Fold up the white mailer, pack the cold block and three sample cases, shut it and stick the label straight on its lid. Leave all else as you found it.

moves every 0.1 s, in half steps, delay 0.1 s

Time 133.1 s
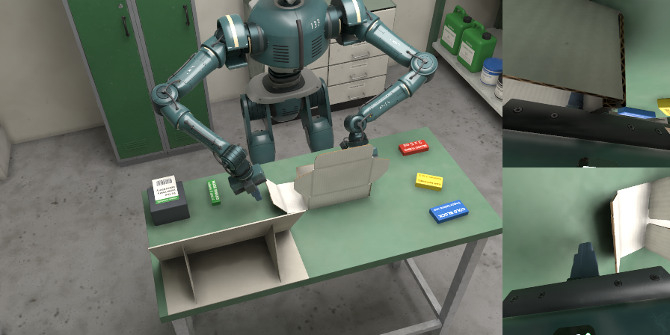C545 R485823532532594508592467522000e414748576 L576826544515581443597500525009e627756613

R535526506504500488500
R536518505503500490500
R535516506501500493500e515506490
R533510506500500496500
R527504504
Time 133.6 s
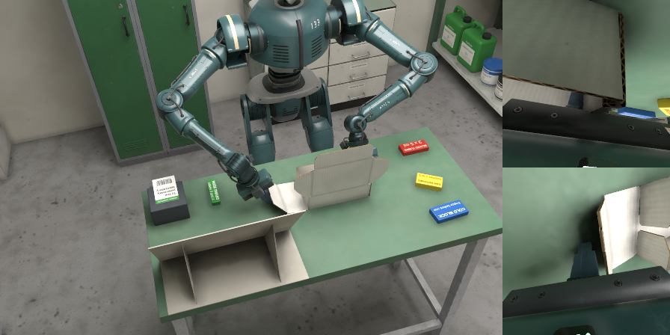C545 R495828534541590510588457521000e418753574 L576826544515581443597500525009e627756613

R526504505502500499500
R526504505503500497500
R523500504504500488500
R520496503504500479500
R515492500508500471500
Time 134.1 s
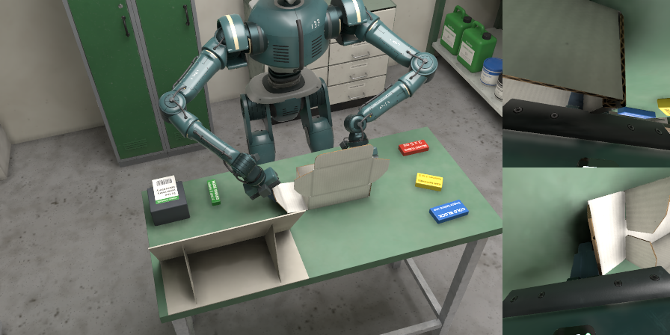C545 R500828536547588511585452521000e420754573 L576826544515581443597500525009e627756613

R513490499508500467500
R513486499507502474500
R515482500504500483500
R518480502500500496500
R520482503499500503500
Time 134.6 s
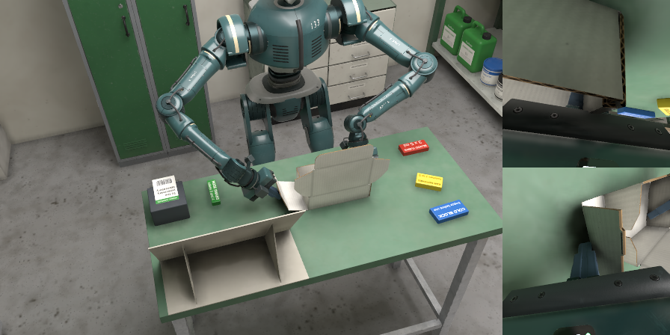C545 R503824536564575515573434517000e417758577 L576826544515581443597500525009e627756613

R526482505499500507500
R529484508499498509500
R533486508500498511500
R536490509498500512500
R538494509498500512500
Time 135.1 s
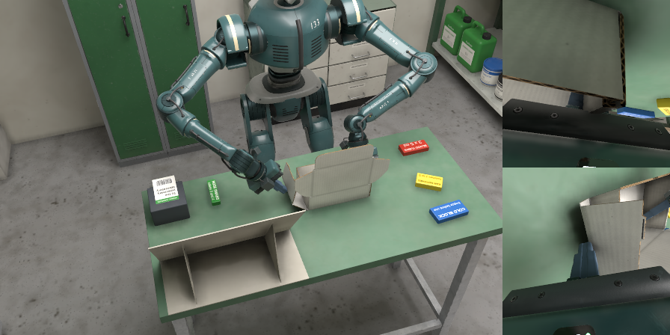C545 R507818537559580513578440518000e418755575 L577826544515581443597500525009e627756613

R536498509498498512500
R536504509500498511500e528490478
R534508510499500509500
R527514509500500506500
R522518506
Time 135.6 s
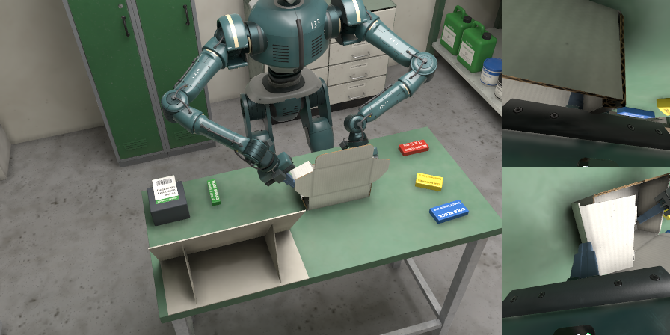C545 R515814539554584511581445520000e423752571 L577826544515581443597500525009e627756613

hold
hold
hold
R505516502502498499513
R510510504503498492521
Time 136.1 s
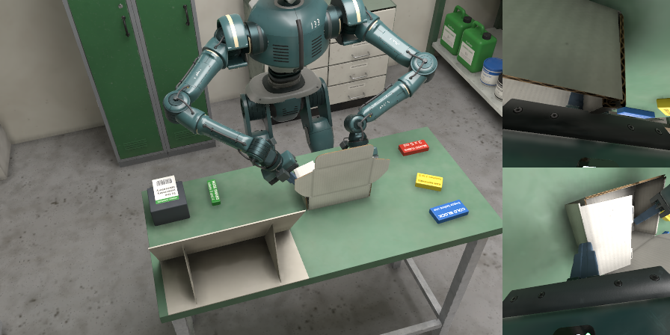C545 R517813539554583512581444520000e424752570 L577826544515581443597500525009e627756613

R515504505504500490500
R515496505503500492516
R517496504
R516496502500500500508
R515498500500500504500
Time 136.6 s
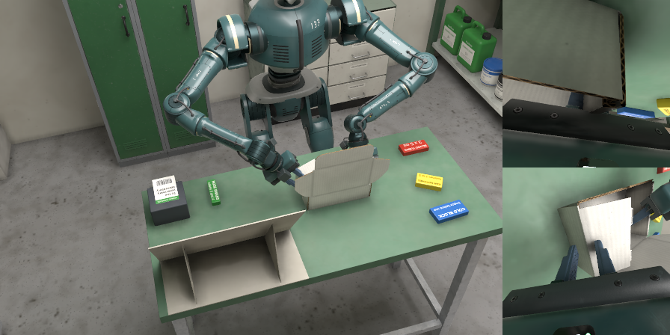C545 R521813541560579514577439519037e424754570 L577826544515581443597500525009e627756613

R513500499498500512507
R513502501496500521500
R513506501495500526507
R513508501493500531500
R511510500493500535505
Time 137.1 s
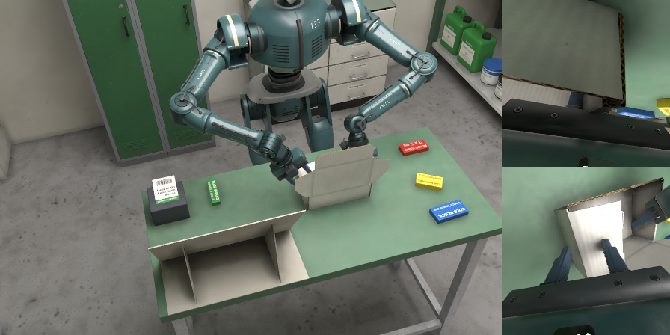C545 R523813542547588511585452520051e430751566 L577826544515581443597500525009e627756613

R511512500491500538500e562472471
R511514500491500536500e567474473
R508514499493500535500e565480479
R504514499494500533500e558482483
R501512497493500531500
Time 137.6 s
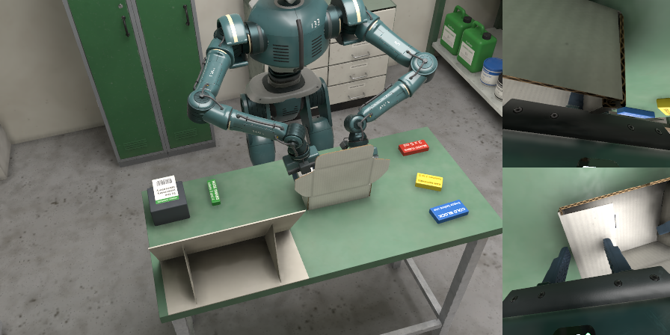C545 R526815542516599504596484523056e445744560 L577826544515581443597500525009e627756613

R501512497493500526503
R501510497496500517500
R501506497
hold
hold
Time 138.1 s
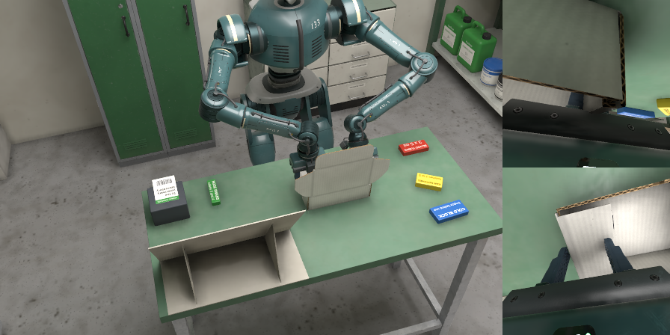C545 R526816542500600499597500523059e455742558 L577826544515581443597500525009e627756613

hold
hold
R503514486493500499494
R507524474486500497484
R504526468476500494500
R502524467467500492485
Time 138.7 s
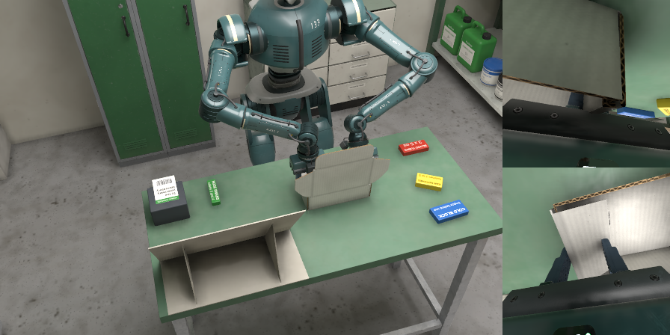C545 R526818540501600494597500523046e455743558 L577826544515581443597500526009e627756613

R498524468463500489500
R499522475463500489490
R496518478464500491490
R494514481464500491484e484510504
R490516480467500492500e484510504
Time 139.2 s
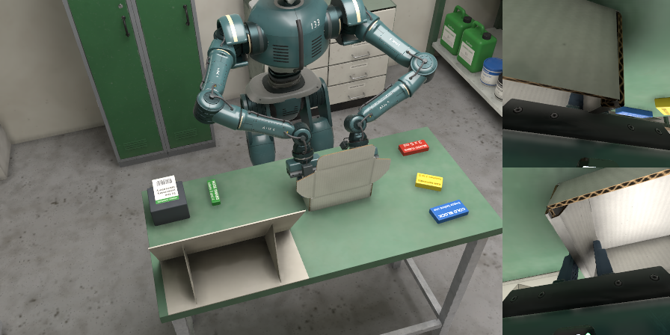C545 R525822534508593464597500524024e450744559 L577826544516581443596500527009e627756613

R488518481469502493500
R488522481473504498500
R493524481478504500500
hold
hold
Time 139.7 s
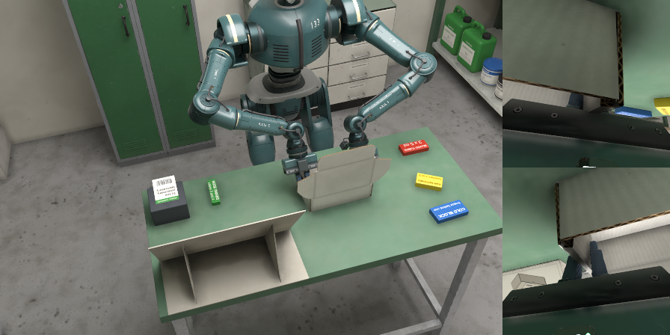C545 R524821533516580442597498525014e447747560 L577826544517581443596499528009e627756613

R494532485499504503500
R494538485499504503495
R494544485500502504504
R495546487501502504504
R498548490
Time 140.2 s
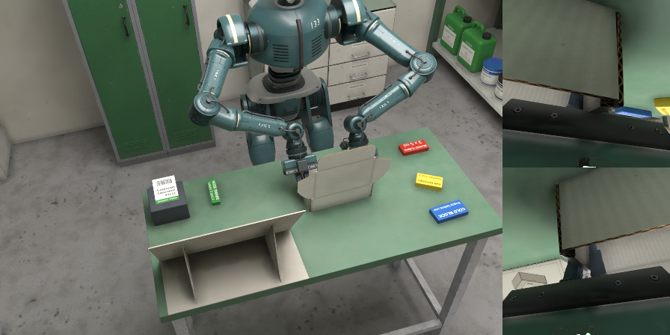C545 R524822532516578439597499525010e447749560 L577826544517581443596499528009e627756613

R497542493
R497544493
R497544493
R497542493
hold
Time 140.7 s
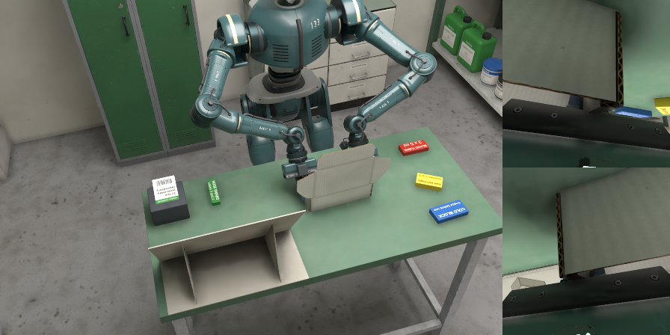C545 R524826532515579441597500524010e448750560 L577826544517581443596499528009e627756613

R497540493
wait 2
R499532492500502500512e509510501 L499520496493504499513
R499524492 L499516496
R499516492 L501512497494504500500
R501508491 L503510497
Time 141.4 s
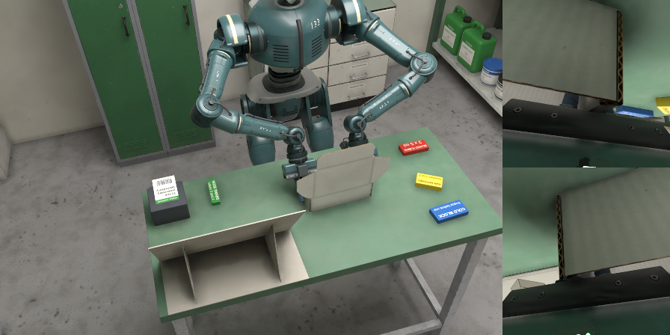C545 R524826532515580442597500525022e448749560 L577825544516580442596500526022e627756613

R501500491 L504508499495504498500
R503494492 L504504499
R503482497503502501500 L506502498
R503470501512500502500 L506500500497502499500
R499460503521500504500 L504496499
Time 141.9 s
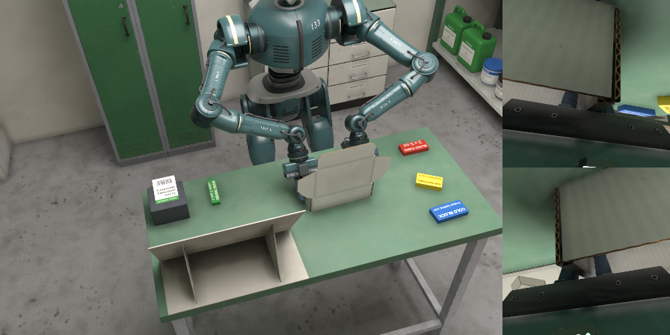C545 R524823531514581443597500523022e448749560 L577825544515579441597500525022e628756614

R497454503529500508500e500452494 L502492499500502500500e504488500
R498446505532500509500e502448495 L500478500510502503500e504472494
R498442512533500508518 L501464504521500504500
R490442517533500508500 L500454504528500506500
R478446522532500509500 L499450507533500506500
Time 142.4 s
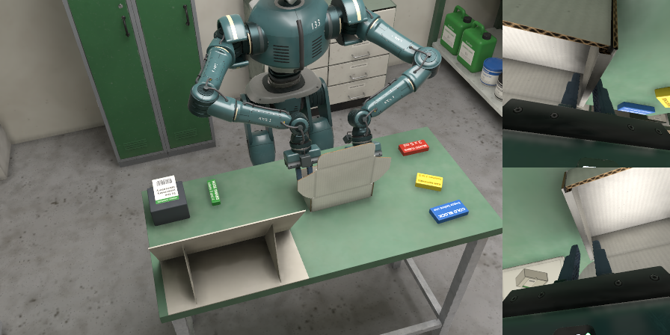C545 R523807534507595470597500523032e447735559 L578817545512587451597500524022e629748613

R457458528525500507500 L495442509535500507500
R437472536517498504500 L497438514535502507540
R418480543512498504500 L508446520533512506540
R409482547510498503500e417484535 L520460524527522504540
R405484549510498503500 L530480527517530500540e522480522
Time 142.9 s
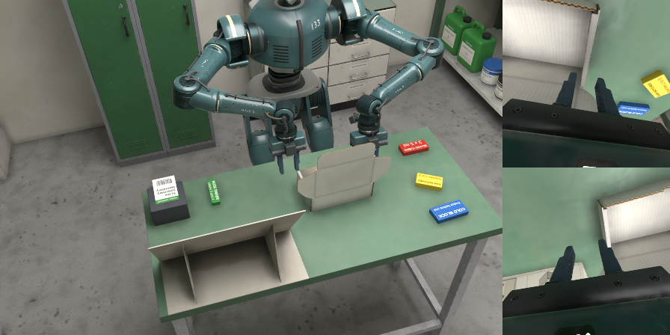C545 R508799543504599485597500525040e435732562 L579804548505597476598499518036e629740611

R403482549512498504500 L536494525510536498540e526482528
R401482548512498504500 L540500525506538498540
R405484547510498504500 L540504525506538498540
R410482544508498503500 L540502525505538496500
R419484541508498503500 L542502524505538496500
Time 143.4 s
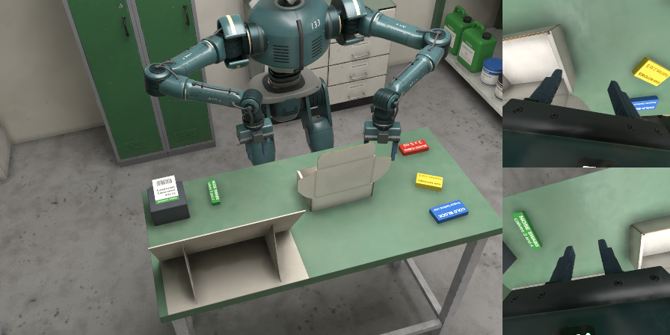C545 R480794557502600495596500527040e408729581 L590802556500599484598497481086e637737620

R435488532508500503500 L543502526506538498500
R455492522 L540502525504538499500
R478498511503500503500 L539502521504536499500
L538504515505538496500
L537504507505538496500
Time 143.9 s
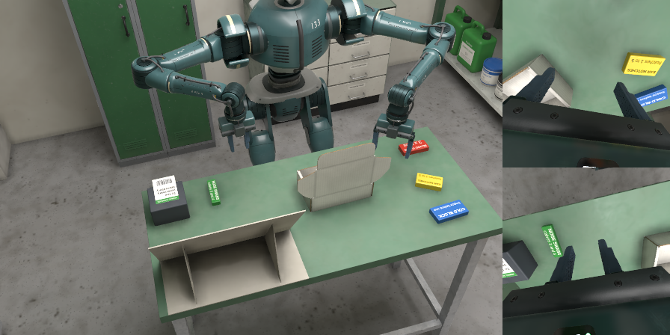C545 R470792562500600499596500527040e400731590 L599803562498599489587496452099e642737628

L537504500506538498500
L534504493506538498500
L530504484505538496500e497492493
L527504476503538497500
L526504468503538497500
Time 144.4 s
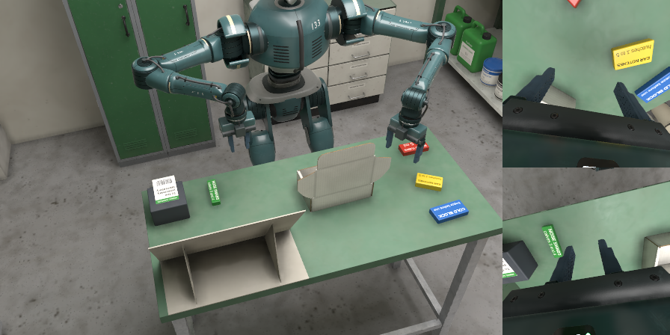C545 R470792562500600500596500527040e400731589 L609804559498600495562497422099e642736628

L526506464505538496500
L525506460505536496500
L522506463504534499500
L520506468504530499500
L512504482501518497500
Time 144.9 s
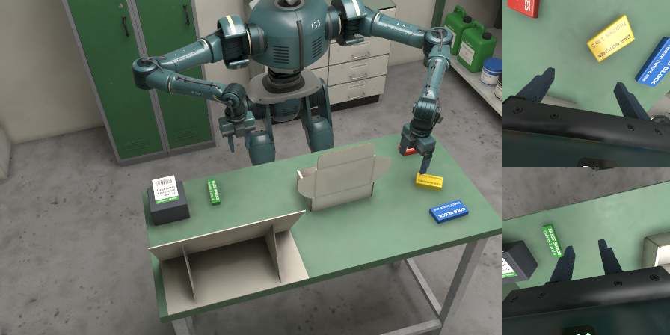C545 R470792562500600499596500527040e400731589 L615805551499600500537500407099e638737622

hold
R498500501
L500500500500500500500
hold
hold
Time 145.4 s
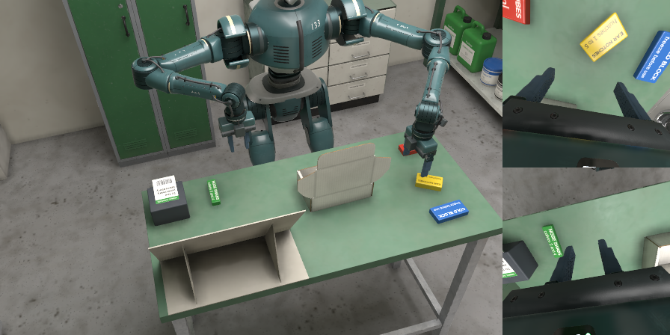C545 R470792562500600499596500527040e400731590 L616805549500600500531500405099e636738620

L500500500
hold
R500498500
R501498502 L499498503
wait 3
B501500500
B509503500
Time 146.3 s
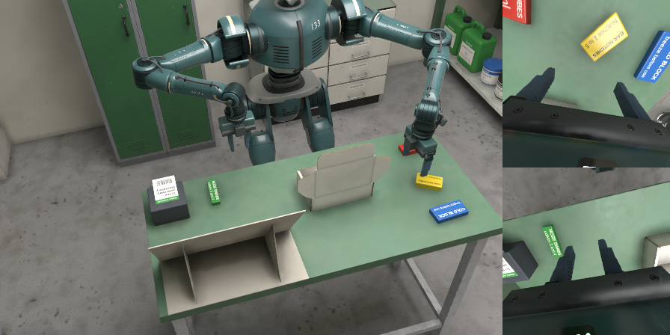C545 R470792562500600499596500527040e400731590 L616805550500600500532500405099e637738620

B523507500
L503504497 B538512499
R502502495 B545515499
B544515499
B534511500
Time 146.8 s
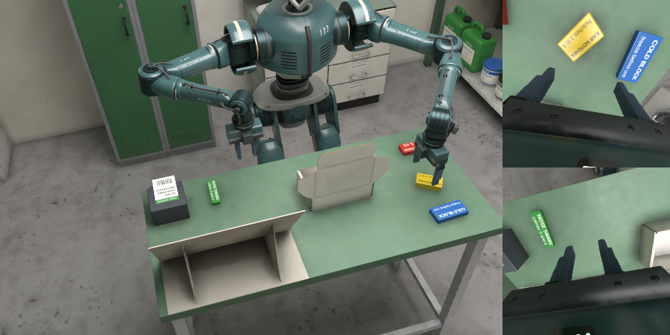C545 R478792550500600499596500527040e408731578 L624805537500600500531500405099e644738608

B517505500
hold
hold
hold
hold
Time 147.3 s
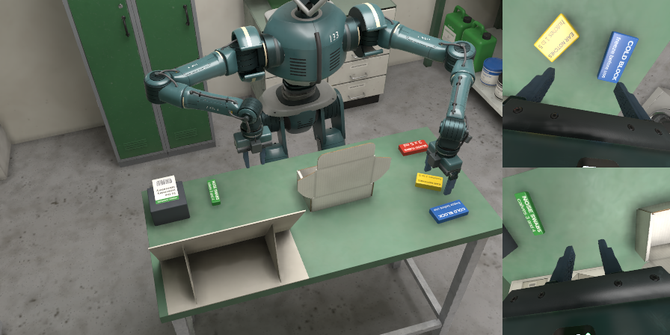C545 R483792543500600499596500527040e413731570 L628805529500600500531500405099e650738599

hold
hold
hold
hold
L510508483
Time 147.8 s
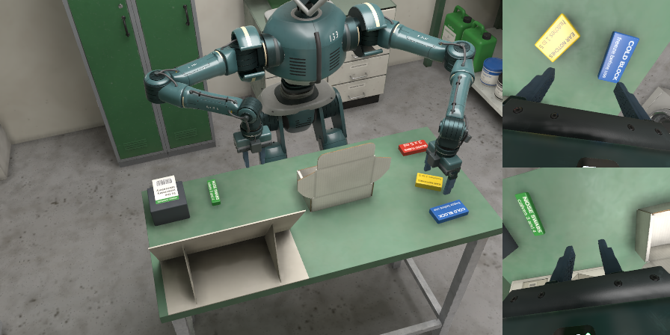C545 R483792542500600499596500527040e413731570 L629805529500600500531500405099e650738600

L521516466
L529526450
L536528440
L532526446
L523518461497500499500
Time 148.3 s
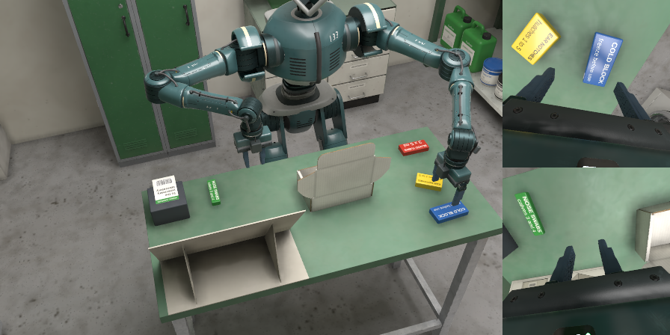C545 R483792542500600499596500527040e413731570 L636810518500600501531501405099e641742590

L513510480
hold
hold
hold
L503516501500500500497
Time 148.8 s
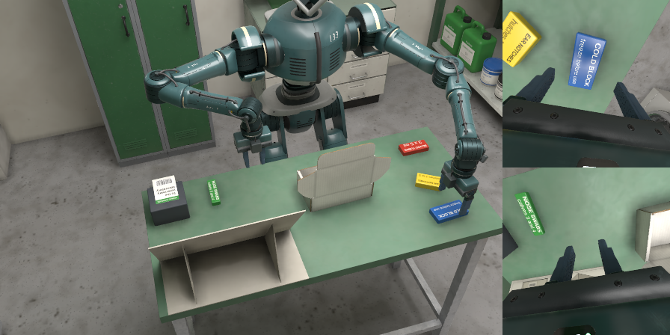C545 R483792542500600499596500527040e413731570 L638812515500600500531500405099e639744588

L503532503
L504544505500502500497
L504542505
L501538504500500500497
L500532500
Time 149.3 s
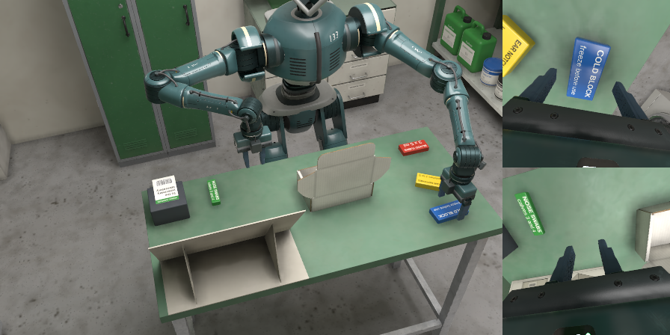C545 R483792542500600499596500527040e413731570 L639821516500600500531500405090e638748588

L500530500500500500497e491508493
L498524501
L500512500500500500497
hold
L500500500500500500497
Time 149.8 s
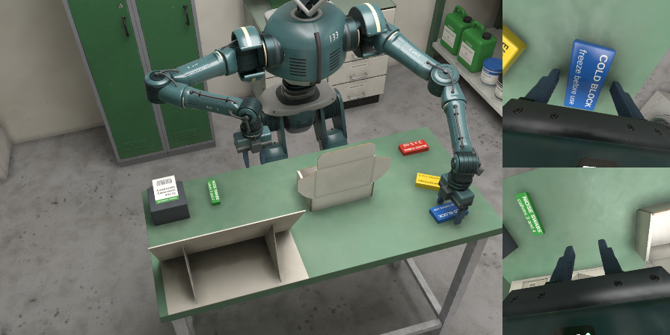C545 R483792542500600500596500527040e413731570 L639827516500600500531500405084e636750587

hold
L500500500500500500497
hold
L500500500500500500497
hold
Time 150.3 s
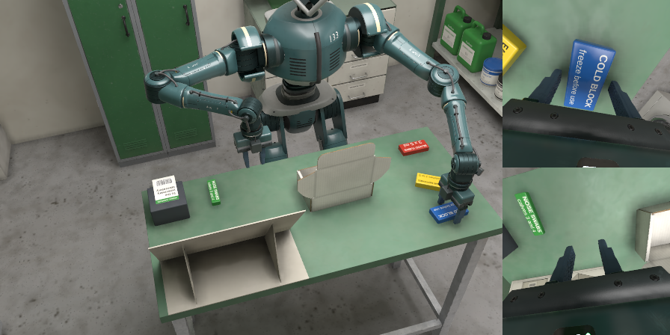C545 R483792542500600499596500527040e413731570 L639827516500600500531500405075e636750587

L500500500500500500497
hold
L500500500500500500497
hold
L500500500500500500497
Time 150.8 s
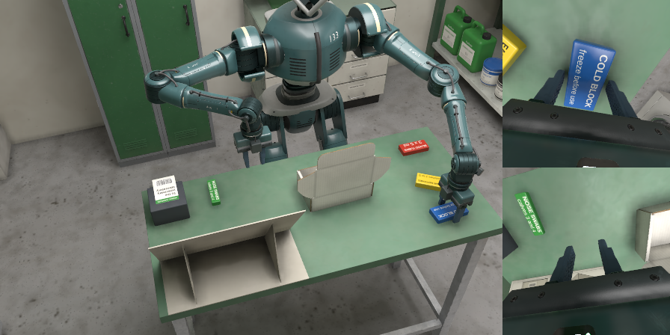C545 R483792542500600499596500527040e413731570 L639827516500600500531500405069e636750587

hold
L500500500500500500497
hold
L500500500500500500497
hold
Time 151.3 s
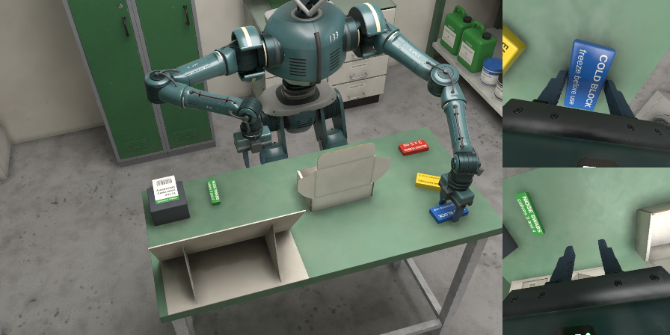C545 R483792542500600499596500527040e413731570 L639827516500600500531500405060e636750587

L500500500500500500497
hold
L500500500500500500497
hold
L500500500500500500497
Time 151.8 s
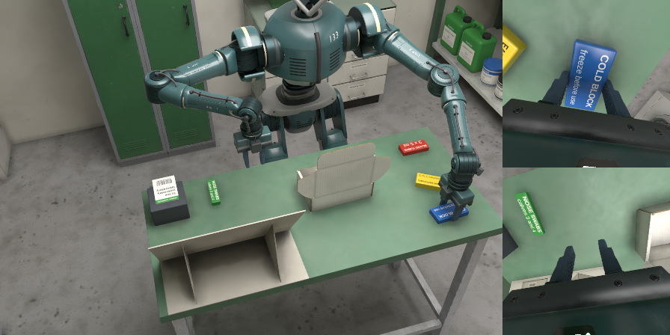C545 R483792542500600499596500527040e413731570 L639827516500600500531500405055e636750587

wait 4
L500480500
L500456500500496500500
L502428499500486500500
L500414500500476500500
L493414509500470500500
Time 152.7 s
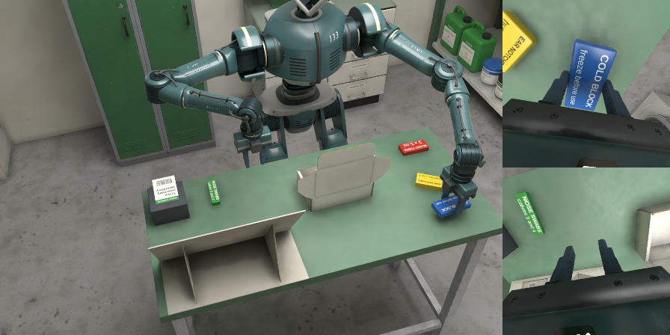C545 R483792542500600500596500527040e413731570 L639816516500600500537500407055e638746588

L483428526502468499500
L470452549502466499500e540466542
L458474566501466502500e546472551
L447492584501464502500
L441498590503464501500
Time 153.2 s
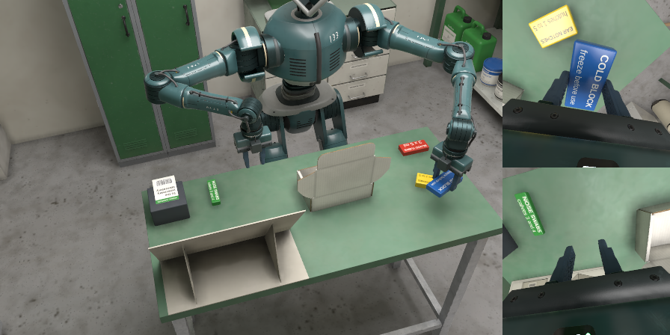C545 R483792542500600500596500527040e413731570 L631803527500600500563500423055e648737597

L438500594503464501500
L438502594503464501500
L438502594503464501500
L437500590503464501500
L430502578502462499500e509494516
